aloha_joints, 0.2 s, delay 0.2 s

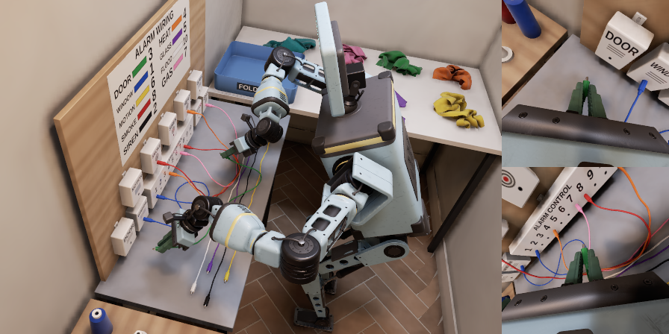R joints 139 0 -104 106 -118 85 -39, 506 71 947, 69 -1 -72, -37 -86 -35, 11. L joints 142 73 -119 106 56 -60 68, 590 487 904, 59 26 -76, 39 -92 -1, 11. Torso joints 353. Base. Camera 248 1186 1975, 11 -72 -69, -97 -22 9
[2.478, 1.278, -2.078, 1.853, 0.971, -1.046, 1.182, 0.10, 2.429, 0.002, -1.809, 1.848, -2.063, 1.488, -0.685, 0.10, 0.353, 0.000, 0.000, 0.000]

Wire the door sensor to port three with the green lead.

[2.455, 1.292, -2.063, 1.692, 1.185, -0.826, 0.733, 0.00, 2.315, -0.012, -1.849, 1.611, -2.213, 1.140, -0.952, 0.00, 0.353, 0.000, 0.000, 0.000]
